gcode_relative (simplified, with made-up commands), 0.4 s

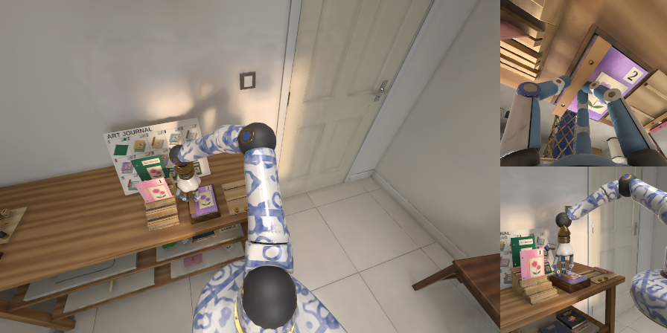R 566 -56 892, 2 0 -100, -37 -93 0, 12, tips 0 -30 146, 5 2 147, -6 2 147. Base. Camera 2 98 1601, 55 -46 -70, -65 -76 0

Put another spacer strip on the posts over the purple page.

G91 G1 X0.5 Y-0.5 Z-8.5 A0.0 B0.0 C0.0 S10.7
